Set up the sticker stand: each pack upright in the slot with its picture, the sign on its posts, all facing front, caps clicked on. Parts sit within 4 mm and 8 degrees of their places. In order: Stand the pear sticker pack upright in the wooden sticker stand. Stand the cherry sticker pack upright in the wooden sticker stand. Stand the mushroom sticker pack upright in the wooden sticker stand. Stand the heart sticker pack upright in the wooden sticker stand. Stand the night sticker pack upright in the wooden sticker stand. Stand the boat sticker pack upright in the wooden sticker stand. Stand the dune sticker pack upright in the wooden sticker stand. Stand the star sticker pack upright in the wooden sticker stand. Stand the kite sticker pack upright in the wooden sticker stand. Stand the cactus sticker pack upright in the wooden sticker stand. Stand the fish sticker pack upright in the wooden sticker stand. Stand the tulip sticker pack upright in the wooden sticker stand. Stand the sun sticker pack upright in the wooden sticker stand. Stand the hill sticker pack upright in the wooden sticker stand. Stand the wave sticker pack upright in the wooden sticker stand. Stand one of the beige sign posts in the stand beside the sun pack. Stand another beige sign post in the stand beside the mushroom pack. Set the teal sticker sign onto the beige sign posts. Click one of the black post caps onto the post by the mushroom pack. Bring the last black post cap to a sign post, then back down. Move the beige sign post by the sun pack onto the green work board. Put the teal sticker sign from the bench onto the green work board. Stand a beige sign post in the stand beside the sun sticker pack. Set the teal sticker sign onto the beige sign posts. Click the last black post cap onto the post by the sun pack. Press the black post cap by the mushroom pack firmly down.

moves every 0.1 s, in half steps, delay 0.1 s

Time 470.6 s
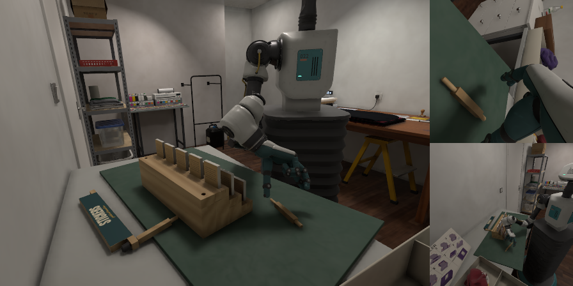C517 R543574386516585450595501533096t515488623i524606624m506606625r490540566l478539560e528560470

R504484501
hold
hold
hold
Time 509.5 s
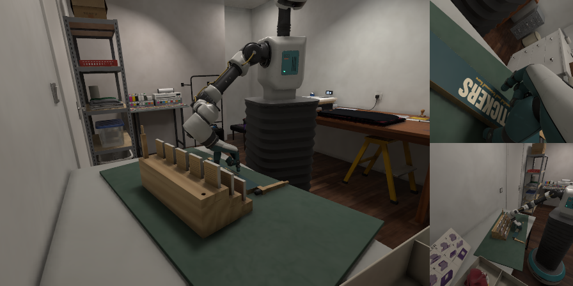C517 R509590447516598485585494552045t515505624i515588626m506543574r490540566l479539559e486533517

hold
hold
hold
R501496502502500500500t499512500i500489500
hold
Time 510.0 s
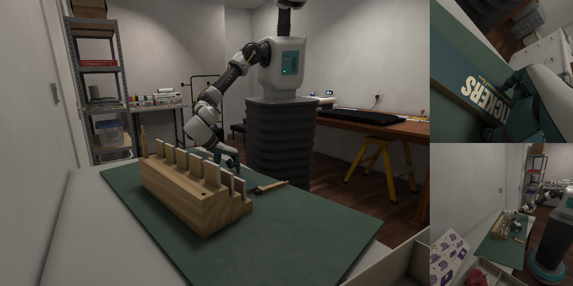C517 R509591447516598485585495552045t515506624i515588626m506543574r490540566l479539559e486534517

R502498500503500503500t500505500i500494500
Rt501506499i501494499m500500499r500500499l500500499
Rt502519497i502481497m500500497r500500497l500500498
R502496500502500500500t503533492i504469492l500500497
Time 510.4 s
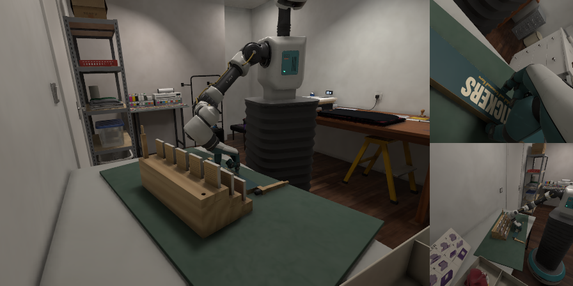C517 R509591448514598487585495552032t515515624i515580625m506543573r490540565l479539558e487534516

R502496500504500501500t503533492i504468492m500500497r500500497
Rt503537490i504464490m500500497r500500497l501501498
R502494500t503535490i503465490m500500497r500500497l501501498
R502490500t502533491i502467491m500500497r500500497l501501498
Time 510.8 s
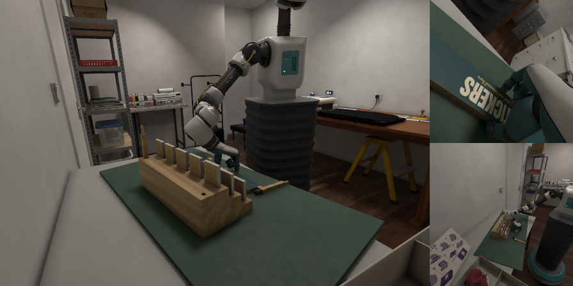C517 R509591447514598488586494551031t515516624i516579625m506544569r490540561l479540556e488535515

R502484500t502530493i502470493m500500497r500500497l500500498
R502478500t502526494i503474494m500500497l500500498
R501474502t501522496i503478496m500500497r499501498l500500498
R501468502498500500500t501518497i502482497
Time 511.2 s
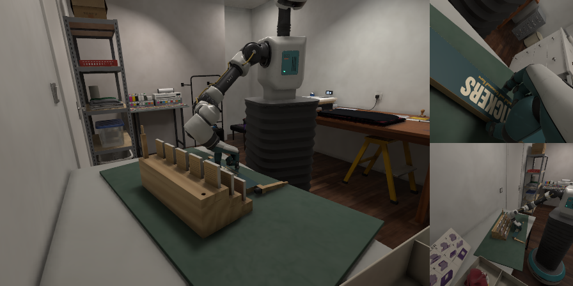C517 R509589447514598488585494552031t515515624i515579625m506544565r491540558l479540553e486533516

R501464502496500499500t501516498i501484498m500501498r500501499l500501499
R501464502496500499500i501485498r500501499l500501499
R501470502497500497500t501519497i501482497m500501499
R503478503t501524495i502478496r500501499
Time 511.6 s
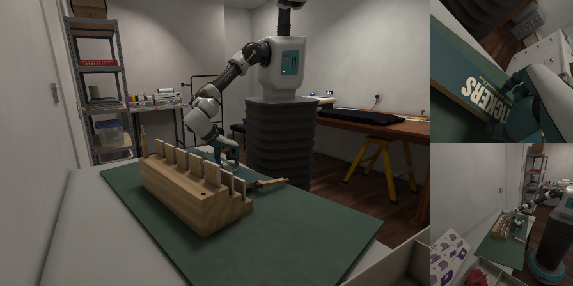C517 R509582448515598486585495552032t515515625i515579625m506545563r490541557l478541551e482529517

R501486502t502525494i503476495r500501499
Ri503475495
Rt502525495r499501499
R502496500498500500500
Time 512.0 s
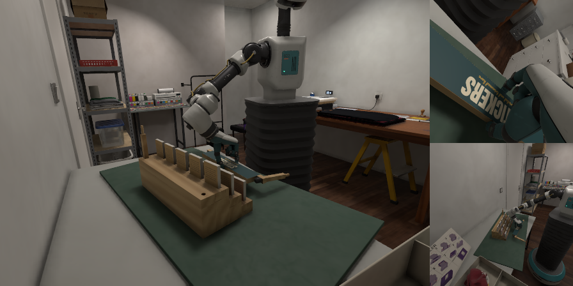C517 R509581448515598486585494552032t515516624i515579625m506545563r490542556l478541551e481528517

Rt501525495
Rt501524495i502477495
hold
Rt501522496i502478496
